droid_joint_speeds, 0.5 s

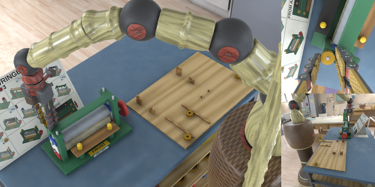R joints -33 46 24 54 0 56 -77, 670 408 1051, 0 -1 -100, -94 -33 1, 31. Torso joints 407. Base. Camera -245 782 2110, 52 -47 -71, -70 -71 -4

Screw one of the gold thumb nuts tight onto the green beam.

[0.00, -0.02, 0.01, 0.03, 0.00, -0.03, 2.00, 0.85, 0.000, 0.000, 0.000, 0.000]
